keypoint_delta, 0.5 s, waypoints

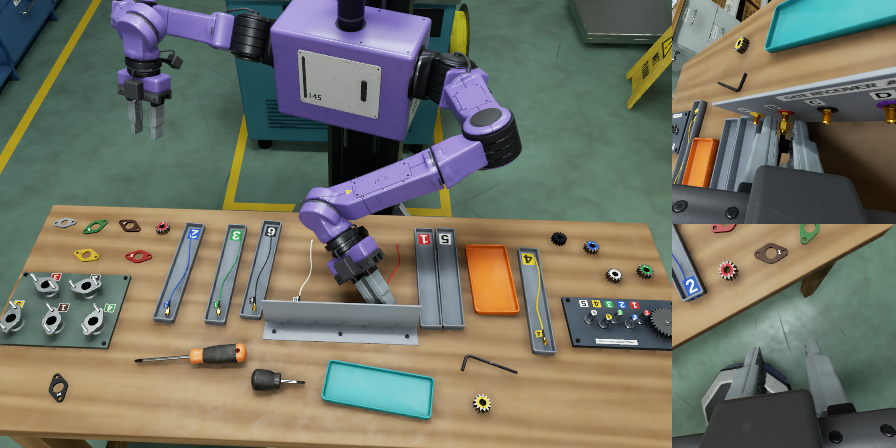R -405 797 901, -13 93 -35, -94 0 34, 38. L 88 911 540, 55 51 -66, -66 75 3, 15. Base. Camera 950, 0 78 63, 100 0 0

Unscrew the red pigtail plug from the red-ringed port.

R501500500500499500500499500 L518484500470514499458544500 B500500500
